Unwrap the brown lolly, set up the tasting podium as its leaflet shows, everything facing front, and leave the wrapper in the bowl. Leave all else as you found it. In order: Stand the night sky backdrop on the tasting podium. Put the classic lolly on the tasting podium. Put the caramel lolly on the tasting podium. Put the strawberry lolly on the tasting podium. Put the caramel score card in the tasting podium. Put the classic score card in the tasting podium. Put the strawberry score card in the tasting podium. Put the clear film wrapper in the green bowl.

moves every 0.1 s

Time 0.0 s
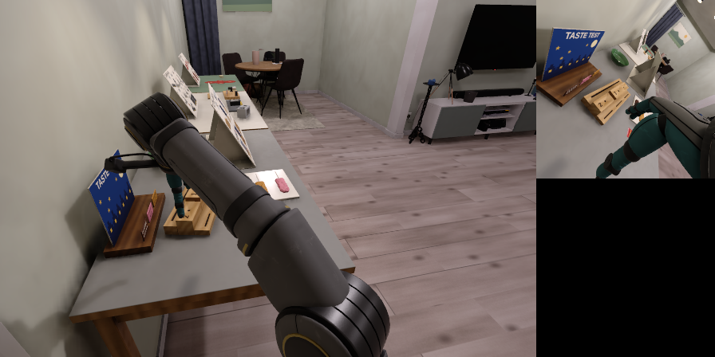C530 R458577358500600500494500600081t513490603i518589604m503590605e515565285 E496530

R501500500
R501505500497494498500
R502515499493485495500
R503524499489475493500
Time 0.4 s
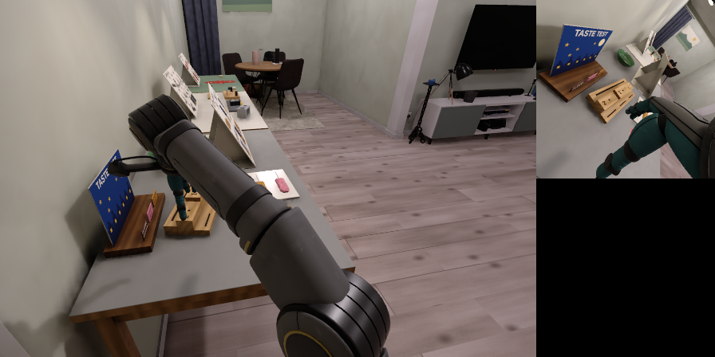C530 R458580358504600496484505599081t513490603i518589604m503590605e515565286 E496530

R504530498488469492500
R504532497487465493500
R504532497488463495500
R504531498489462498500
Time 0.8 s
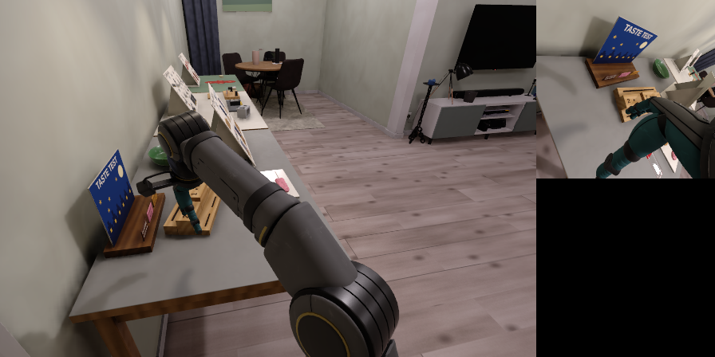C530 R460591357516598485447521582081t513490603i518589604m503590605e518566289 E496530

R504529499490462500500
R504527500492462504500
R504525502494461507500
R505523504497462510500
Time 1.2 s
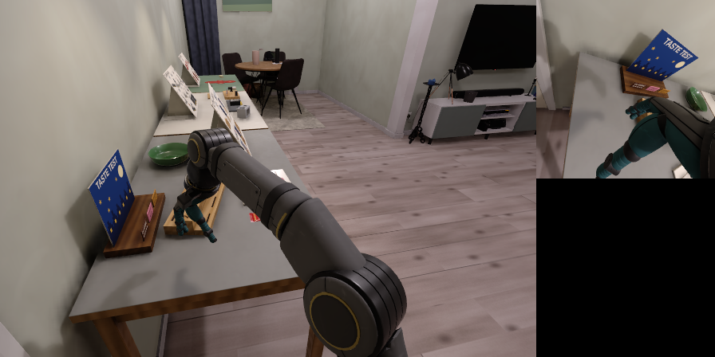C530 R461600357519597485415524548081t513490603i518589604m503590605e523568294 E496530

R504521506500463513500
R504518508503465516500
R503515510506467518500
R503512511507473518500
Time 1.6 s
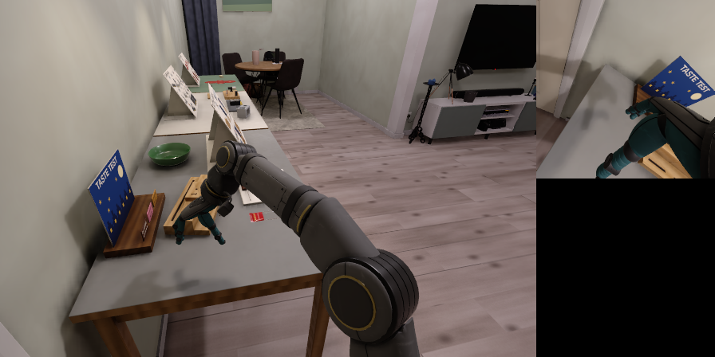C530 R461606359508599493401508514081t513490603i518589604m503590605e529570299 E496530

R503509509506480514500
R502505507504488510500
hold
hold
